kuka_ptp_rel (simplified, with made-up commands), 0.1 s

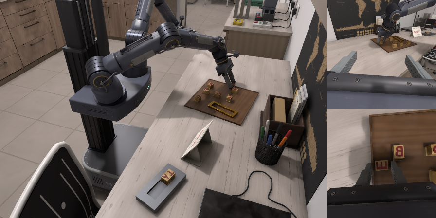R joints -35 76 13 50 -62 61 79, 618 160 782, 50 -11 -86, -21 -98 0, 42. L joints 92 30 23 101 53 90 32, 326 446 887, 71 -70 -7, -70 -71 -5, 110. Torso joints 389. Base. Camera 643 -1006 1450, -27 75 -60, 95 32 -1

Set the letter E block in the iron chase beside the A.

R: PTP_REL {A1 0.21, A2 -0.03, A3 0.24, A4 -0.06, A5 0.22, A6 -0.16, A7 -0.14}
R: GRIP(1.8)
